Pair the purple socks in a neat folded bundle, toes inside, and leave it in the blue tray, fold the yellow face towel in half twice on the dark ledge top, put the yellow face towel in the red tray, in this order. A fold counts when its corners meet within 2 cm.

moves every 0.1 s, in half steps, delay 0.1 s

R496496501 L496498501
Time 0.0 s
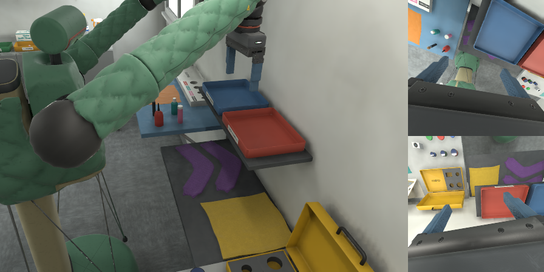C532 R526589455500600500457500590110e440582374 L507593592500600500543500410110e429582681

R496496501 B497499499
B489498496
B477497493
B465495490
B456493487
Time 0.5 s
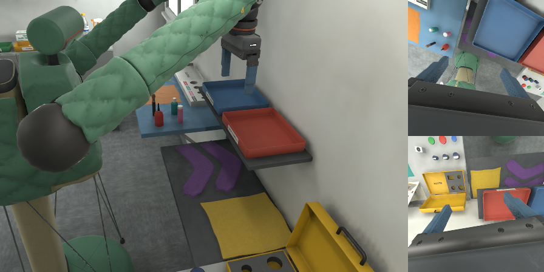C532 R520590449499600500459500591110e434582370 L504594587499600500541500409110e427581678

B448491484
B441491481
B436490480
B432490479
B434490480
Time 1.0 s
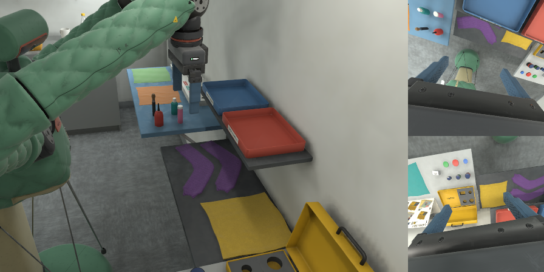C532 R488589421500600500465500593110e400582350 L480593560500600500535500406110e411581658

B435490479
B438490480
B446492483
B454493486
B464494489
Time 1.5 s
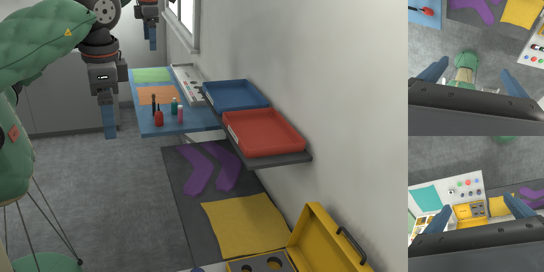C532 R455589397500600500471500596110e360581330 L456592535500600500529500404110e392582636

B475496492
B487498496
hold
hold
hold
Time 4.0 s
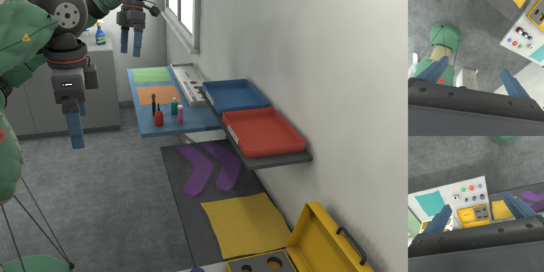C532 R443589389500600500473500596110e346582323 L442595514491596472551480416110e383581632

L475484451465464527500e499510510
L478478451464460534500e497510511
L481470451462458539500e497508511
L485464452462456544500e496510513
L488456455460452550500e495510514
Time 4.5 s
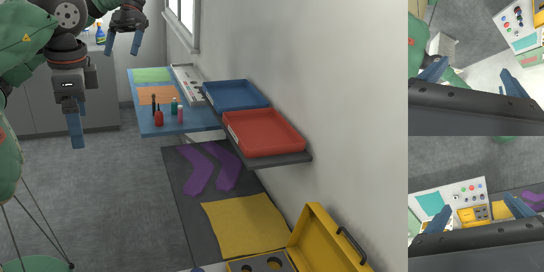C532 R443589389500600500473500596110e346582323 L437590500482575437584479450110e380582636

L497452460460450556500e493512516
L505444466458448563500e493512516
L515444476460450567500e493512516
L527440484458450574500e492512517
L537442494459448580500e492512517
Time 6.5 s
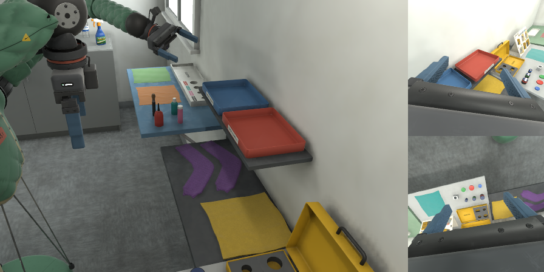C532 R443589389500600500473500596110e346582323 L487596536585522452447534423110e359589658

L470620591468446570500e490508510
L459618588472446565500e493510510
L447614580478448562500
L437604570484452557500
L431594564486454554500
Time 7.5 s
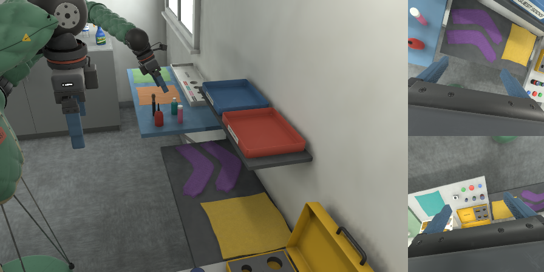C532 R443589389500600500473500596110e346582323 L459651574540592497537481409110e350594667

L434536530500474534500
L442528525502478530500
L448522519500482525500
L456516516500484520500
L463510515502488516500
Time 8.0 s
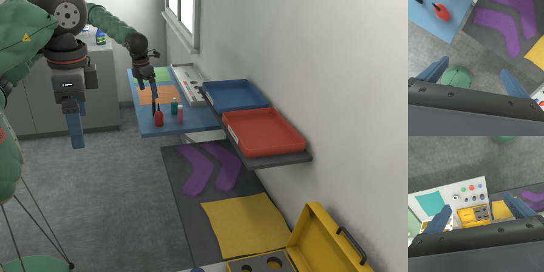C532 R443589389500600500473500596110e346582323 L444660580514599503559494420110e348595668

L472506509502492513500
L480502506500494508500
hold
L496498501
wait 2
L497498503
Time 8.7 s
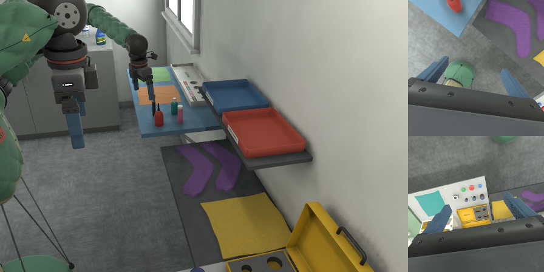C532 R443589389500600500473500596110e346582323 L439662582506600505564500424110e347596669

hold
L494496503
L494496503
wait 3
R497498500
R497500497
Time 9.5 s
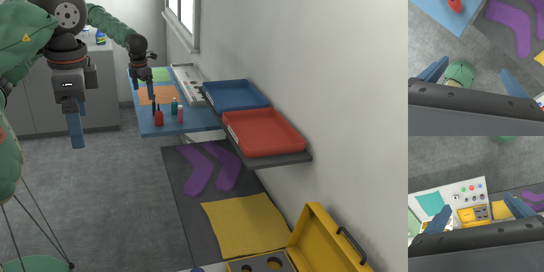C532 R443589389500600500473500596110e346582323 L439662582506600505564500423110e346596669

R497504494501502499500
R498510490501506499500
R500516486503506500500
R501522482503508500500
R503526480504508499500
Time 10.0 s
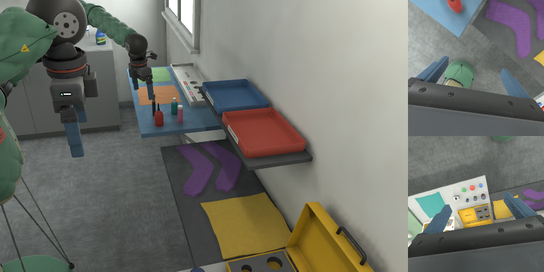C532 R444593386500600502476498597110e346586321 L439662582506600505564500423110e346596669

R504530479504510499500
R505536477504510499500
R505540477504512499500
R510546479506512500500
R513552481506512500500
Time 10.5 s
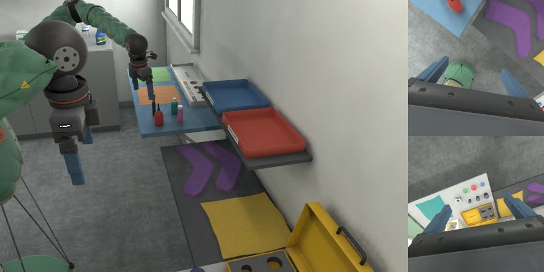C532 R446601380502600505485495599110e346597316 L439662582506600505564500423110e346596669

R514554486506512500500e521558484
R515560490506512500500e527568484
R518562496506512500500e532572487
R521566504506512500500e535574490
R524568512506512500500e542576494
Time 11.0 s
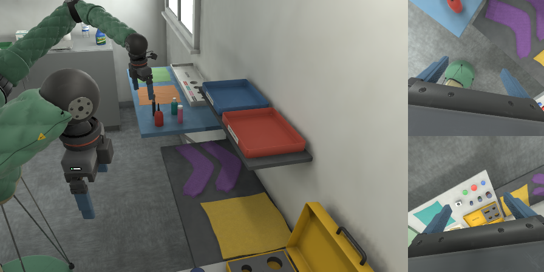C532 R451619376503599512497488599110e351615311 L439662582506600505564500423110e346596669

R524568521506510500500e547576498
R526568531504510499500e554582502
R529566539504510499500e561586506
R532562551506508497500e575592512
R533560563506506497500e582596522
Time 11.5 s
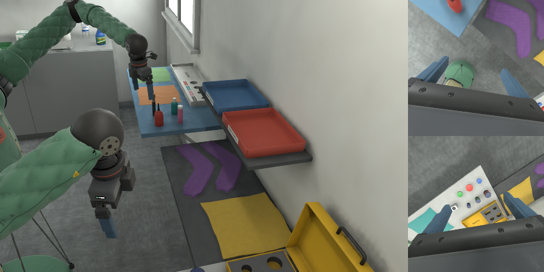C532 R459636382504599516506484599110e360633310 L439662582506600505564500423110e346596669

R533556572504506499500e589592529 Le511500494
R532552582503506500500e592586537 Le513506496
R528546592503506500500e597576544
R524542599503506503500e591564547 L496496501500500500500
R520538603501506504500e591552553 Le513502496
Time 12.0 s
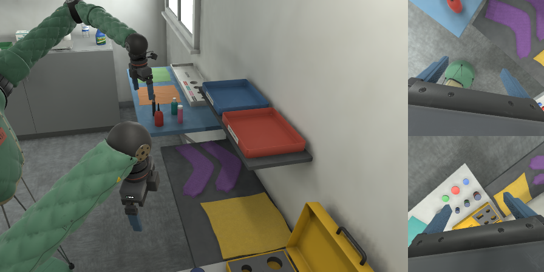C532 R469652404505598519512480597110e380653317 L439662582506600505564500423110e346597669

R514534609500506506500e594544558 L496496501
R510530610499506504500e596540565
R508520612499506504500e591526567
R501516610497504503500e587518568
R497512612496504501500e589512575
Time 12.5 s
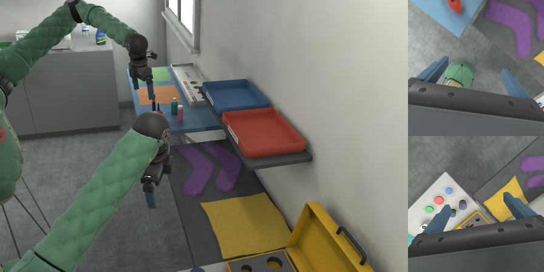C532 R474661433502598518518482597110e402662330 L439662583506600505564500423110e346596670

R496506608494504500500e580504570
R490504608493504499500e579496574
R487500599491504497500e573494574
R486498598493504496500e569486576
R484498591493502496500e562482571
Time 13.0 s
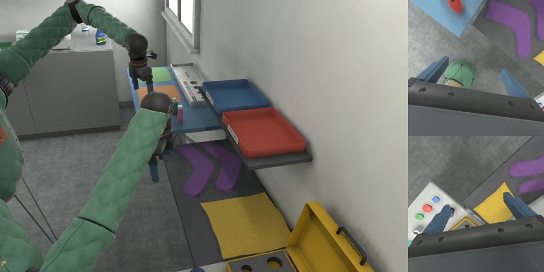C532 R472663460503599511522489597110e422662348 L439661583506600505564500423110e346597669

R481494582491502494500e556478569
R481494577491504494500e552478567
R480494572493504493500e546476565
R480494564493502493500e540480559
R481494557494502494500e535478553 L497498500
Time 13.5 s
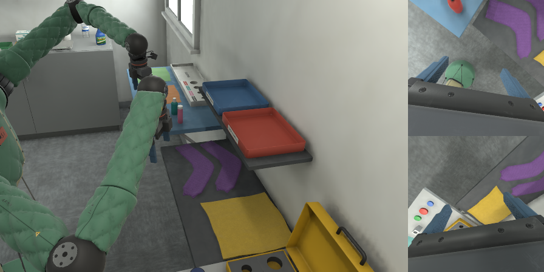C532 R468663481508600503524495597110e436655364 L439661583506600505564500423110e346596669

R481496551494502494500e532480553
R484492543494502494500e526478545
R485496536494502494500e523484542
R488494527e516484530
R488498521497500497500
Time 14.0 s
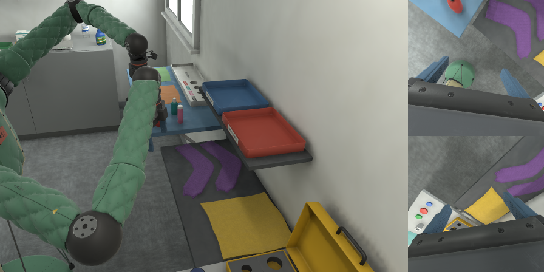C532 R465662492512599498526499597110e443648375 L439662583506600505564500423110e346596669

R492492517499500496500
R493498510
R496498504
hold
hold
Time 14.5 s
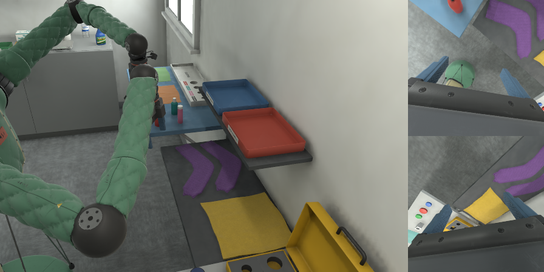C532 R463662496514599496526500597110e445646379 L439662583506600505564500423110e346596669

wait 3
R496494499
hold
R496496499
hold
hold
R509518508499500499493e501480504 L511520506501500499493
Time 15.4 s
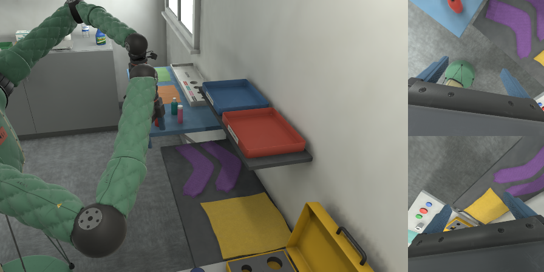C532 R463662496514599496526500597110e445646379 L439662583506600505564500423110e346597669

R520542520499500496481e501460507 L524544512503500497480
R531562528499500493500e503454511 L537568519504500496500
R537574534499500493489e510486521 L544580524506500494480
R543582536499500493500e517520534 L546588525506500494500
R544586538498500490488 L548588525506500491487
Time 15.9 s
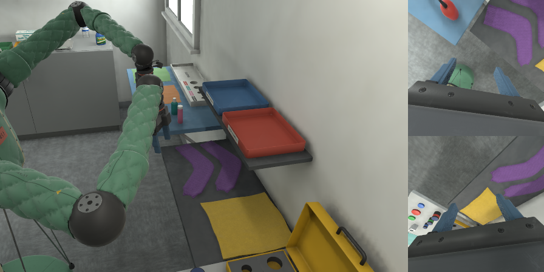C532 R469674501518598495526500597080e445639381 L446675587508599508564500424078e351601669

R541584538498500490500 L548588525506500491500
R540584536498500490488 L547588526506500491488e545542488
R540584536498500490500 L548588525506500491500e544538487
R540582536500500492488 L547584523506500491487e546542484
R544582538500500492500 L551584525506500494500e552550481
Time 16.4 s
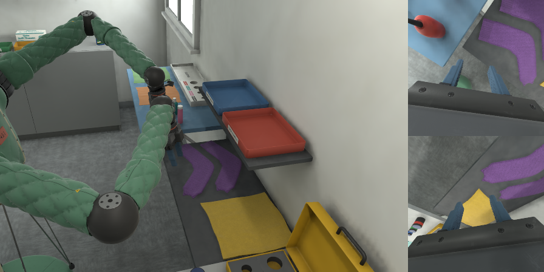C532 R482697511525597493526501596056e450648390 L460699593515598512565500424053e360611667

R550582538498500490490 L558582526506502494494e552546478
R556578538498500490500 L568578527506502491500e558548472
R561574535497500492500 L574570527506500491500e558548470
R568562533498500490500 L580556527506500491500e559544465
R574558533498500490500 L582550527506500491500e560544461
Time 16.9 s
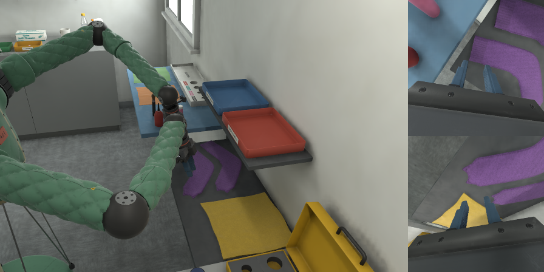C532 R496719521532594490527501596034e454657402 L477721600520597517564500423034e371621663

R580550530498500490500 L588542527506500491500e560542458
R584548532500500492500 L592540526507500493500e567550451
R587542529500500492500 L594538527507500493500e563548450
R581540526498500490500 L589536526506500491500e562550448
R564530520 L571526522504500493500e548544457
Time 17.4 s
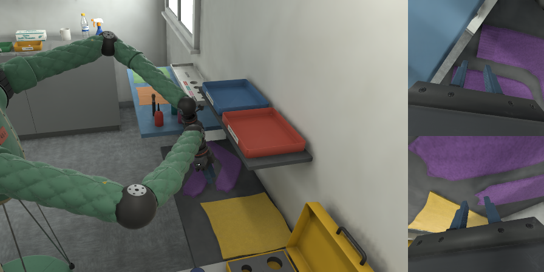C532 R518733529538592489527501596034e456663416 L500734608525594522564501423034e385630653

R547520515500498494500 L551516514503500494500e539536463
R524506507 L524504507
L507496501
L500494500501500499500
L499496499
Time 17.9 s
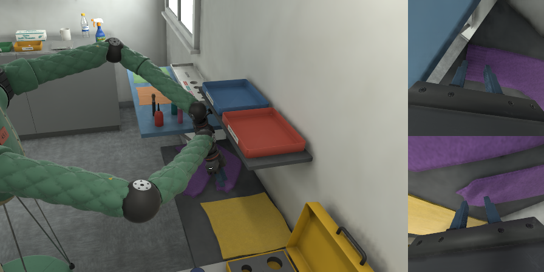C532 R528739533541590488526501596034e457666424 L512739611528593523564500423034e390635648

R500500500
R501508501 L501508499
R501516501501502499500 L503516500501500499500
R501520501 L501520499
R500518500 L500516497
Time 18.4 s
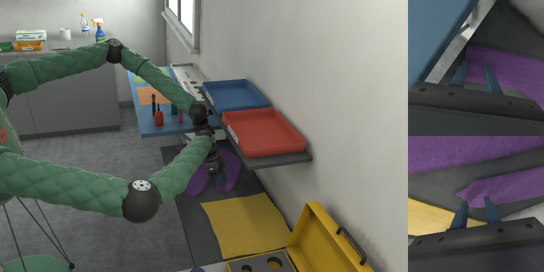C532 R529741533542590488527500596034e457667424 L513741611528593524564500423034e391636647

hold
L497500497
hold
hold
R499504504500500500490 L503502494500500500490
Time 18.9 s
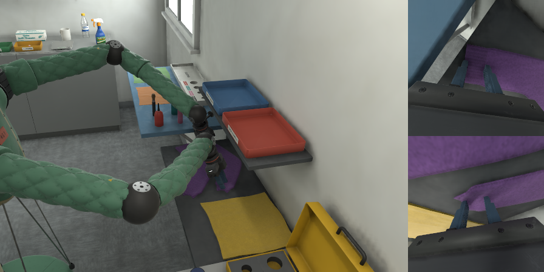C532 R529743533542590488527500596034e457669425 L513743611529593524564500423034e392638647

R500504511500500500490 L507502490500500500490
R503504517500500500490 L510502484500500500490
R503504517e502506535 L510502484500500500490
R502504510500498500490 L506502489500500500490
R499504504500498500490 L503502494500500500490
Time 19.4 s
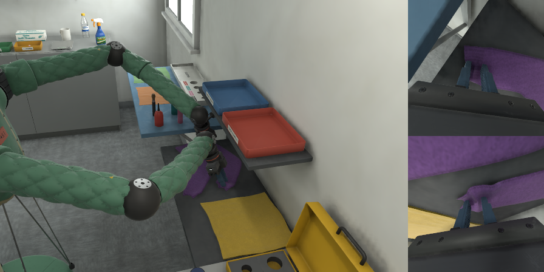C532 R530743537543590488527500596015e457668428 L515743609529593525564500423014e394638644

R499504499500500500497
R499504499500500500493 L499502499499500501494
R499504499500500503495 L499502499499500501494
L499502499500500500500
R497504497500500500500
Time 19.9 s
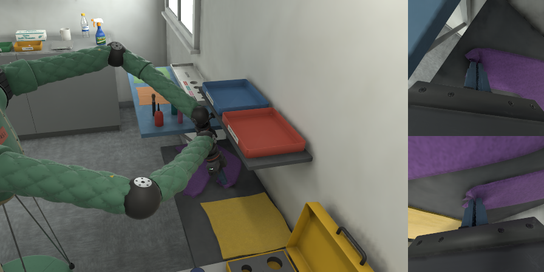C532 R530743537543590488527500596004e457668429 L515743609528593524564500423003e394639644

hold
hold
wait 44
R493492496499500499500 L493490499501500499500
R484470493499500496500 L484468496504500496500e503490497
R466442489498500490500 L470442490507500490500e489466509
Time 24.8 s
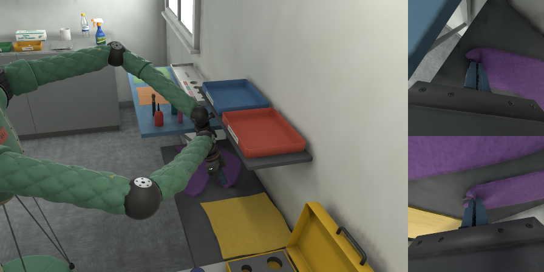C532 R529742537543589488527500596004e457668428 L515742608529592525564501423003e394638644

R445422482497500486500 L450420482510500487500e478452517
R438428481497500486500 L442428482510500490500e479462516
R449444484497500489500 L453442485507500493500e483474512
R467466490497500494500 L473468490504500496500
L489490497
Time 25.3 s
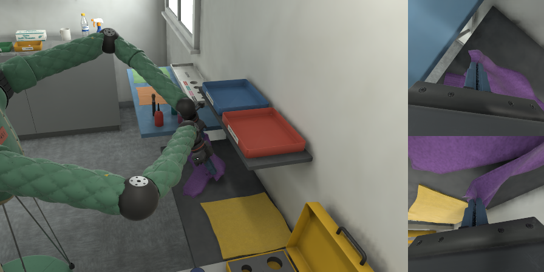C532 R517726533553584486526499597004e457660420 L503726605538587531564500423003e386625650

hold
hold
hold
hold
hold
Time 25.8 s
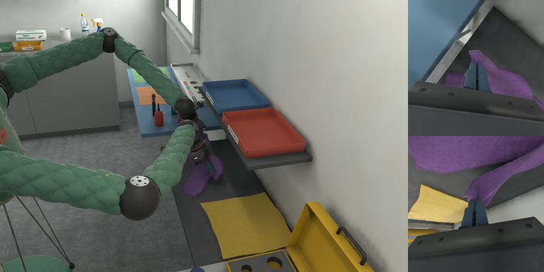C532 R517726533553584486526500596004e457659419 L503726605537587532564500423003e385624651

R496496499 L499494496
L500494494
R497496497
hold
R499496499
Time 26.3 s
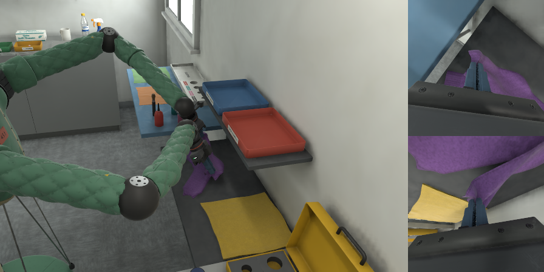C532 R516726533553584486526500596004e457659419 L503725604537587532564500423003e385624651

hold
hold
R479496493 L480496495
R455496486e499504493 L460496489
R435504481501502501500e497508486 L442504482499500501500
R425518477501504504500 L433518480496502504500
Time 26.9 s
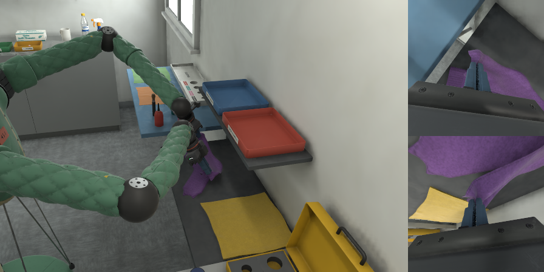C532 R512726532553584486526500596004e457659417 L499725604537587532564500423003e383623653

R436538480502504510500 L440538484494502509500e497526509
R452550486502504513500 L453552488493504510500e501528504
R469554489503504511500 L467554490493504510500
R477550492503504508500 L476548493493502507500
R484538493503504508500 L482538493494502506500
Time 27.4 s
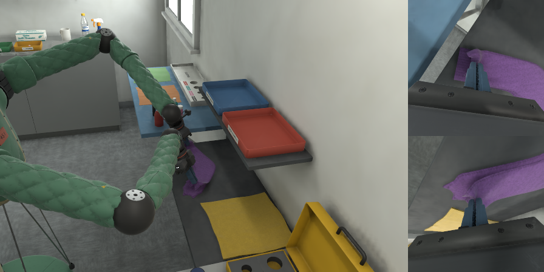C532 R497737528545588486530500595004e455665412 L485737600532591526562500421003e380627657

R486528495501502507514e497520506 L484530496496502504514
R489516489e499510504 L486516503
R491504483500500500528 L486504511499500501528
R491500477 L486498514
R493498482500500500508 L487498513500500500506
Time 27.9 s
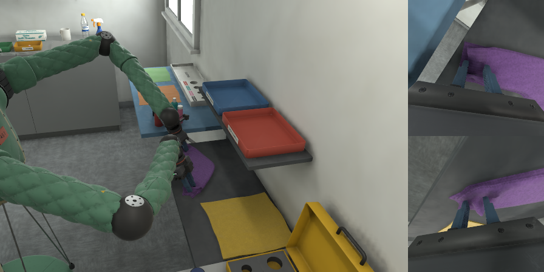C532 R494742526542590486531500595030e454668410 L482743601530593523561500421032e379631659

R496498487 L492498509
R499496493500498500500 L496494504500502500500
R499482499497490503500 L500472497499508504500e507490493
R499466499494480506500 L503450489497516511500e506476491
R499450496492472509500 L515450464496524516500e527488476
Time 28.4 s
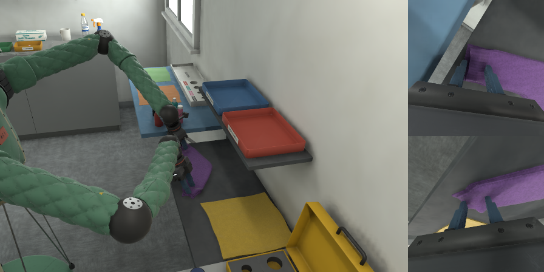C532 R494740523542590487526502596038e454668407 L481739602529594521558500419038e376630660

R500446489490468510500 L530468437493528518503e549504458
R505452480490464510500 L544488417492530520500e570516440
R508464469492462511500 L550500406492530520505e581530428
R509476459492464511500 L551506405493530518500e580536424
R512482453490464510500 L551504402493532518500e581540417
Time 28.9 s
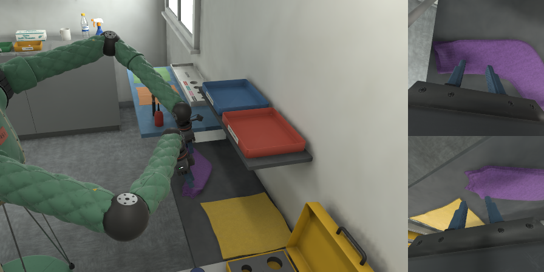C532 R495729518537593492495511599038e453658401 L491735584516598509535503406043e387628651

R512490448490464510500 L550504403493530518500e577544413
R513488443490464510500 L548502407492530517500e571546413
R513492440490462510500 L537504425493524513500
R515492442490462510503e485488463 L528500446496518510503
R513494443490464510500e487486468 L512500473
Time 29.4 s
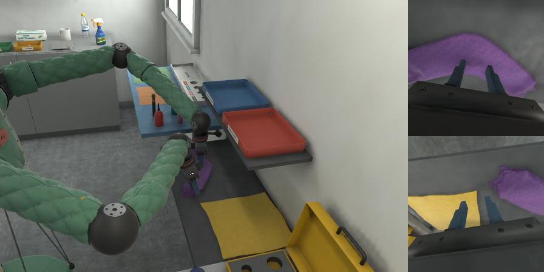C532 R499728504530595495461517590038e449654388 L503737561502600501510501401043e403635631

R515492445489464509500
R515492442487464510500
R515490442489464511500
R516492440490464510500
R515494442490462510500
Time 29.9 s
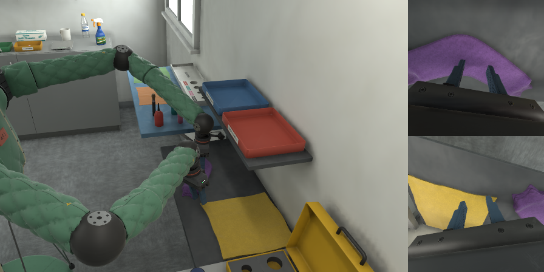C532 R503727488523597494432520571041e444650377 L504737559500600500508500400046e406637628

R515494442490462510500e490496482
R512494445490464510500e493494487
R513492443490464510500e493494487
R515492442489464509500e493498487
R515492442489464509500e494500489
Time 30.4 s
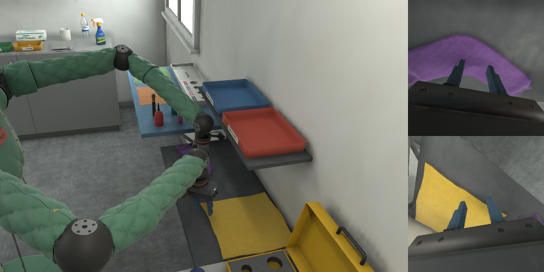C532 R508726473516598493411517542041e439647368 L504737559500600501508501400046e406637628

R515492442490464510503e496500490
R515492442489464511500e496500493
R513492443490464510500
R514492446489464509500
R515492442489462509500
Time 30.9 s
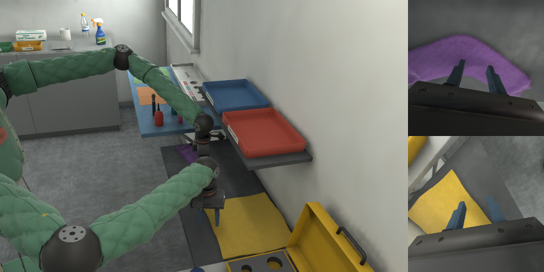C532 R512725457510599488401511509044e435646362 L504737559500600501508501400046e406636628

R513492443490464510500e497496497
R513492443490464510500e499492499
R512492450490468507500
R509492462492476506500
R504494479496486504500
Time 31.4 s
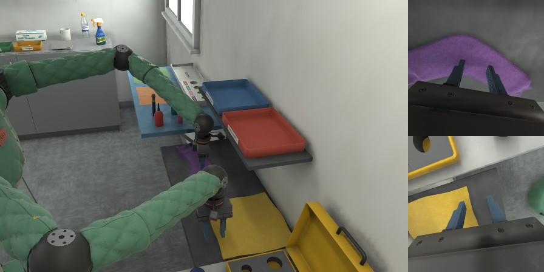C532 R516724443506598482403502477044e432643358 L504737559500600501508501400046e406637628

hold
hold
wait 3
R499498504 L499498504
L499500504
hold
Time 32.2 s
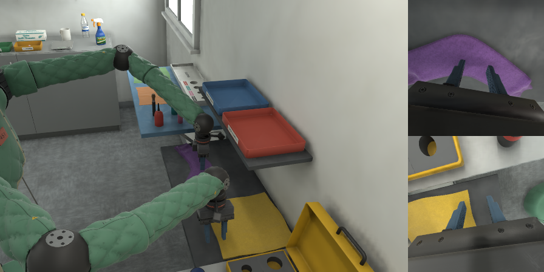C532 R516723441506598481404500473044e431643358 L504737559500600501508501400046e406637628

hold
hold
L487512493499506501500
L479526485499510501500
L481532487
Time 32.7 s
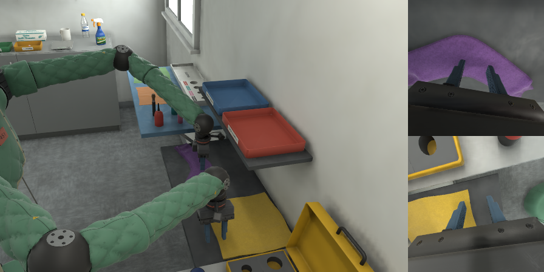C532 R517724442506598481404500473044e431643358 L504738559500600500506500400046e406638628

L491526494499504499484
L496516499
hold
L496504501500500500490
L496504501500500500490
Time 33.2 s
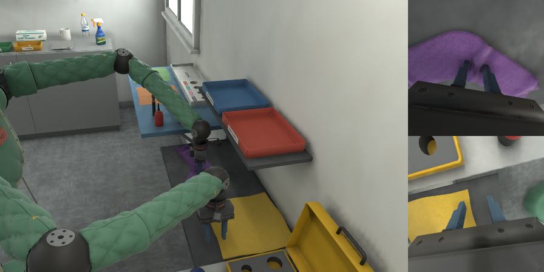C532 R516724442506598481404501473044e431643358 L502744557500600499502499400030e406641628

L497504500500500500490
L497504500500500500490
L496504501500500500491
L496504501500500500494
hold
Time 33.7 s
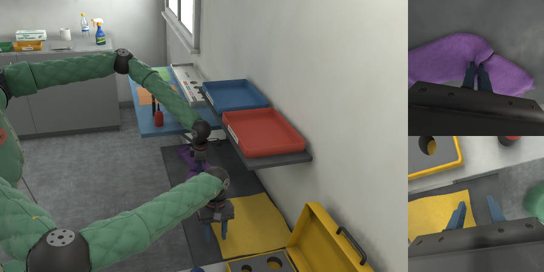C532 R517724442506598481404500473044e432643358 L502744557500600500502500400008e406641628

hold
L494500503
L489482503503498497500
L482458504506496494500e499472499
L473426510510492490500
L466406520510490487500
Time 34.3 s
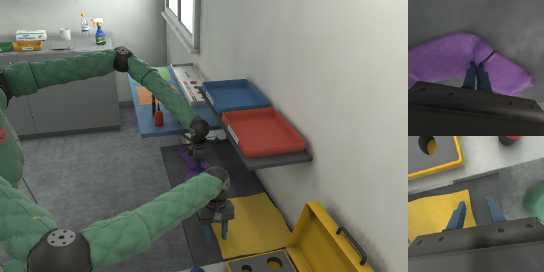C532 R517724442506598481404500473044e431644358 L500740557502600501504501400006e405637629

L462400530511490486500e471434527
L464402537511490486500e469436526
L468404541511490486500e468442524
L469408548511490486500e464446526
L471412553511492486500e462448524
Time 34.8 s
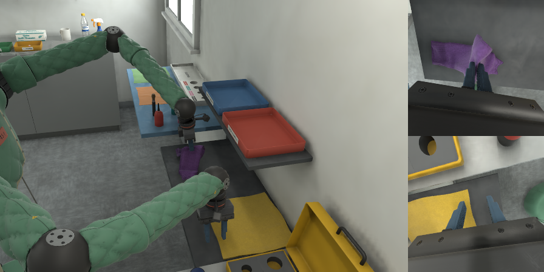C532 R516723442506598481404501473044e431643358 L492716565515598512514510401006e394617639

L471414558513490487500
L472414563513490487500
L477422558510492487500
L479436550508492489500e470472516
L485454536507494493500e484478504
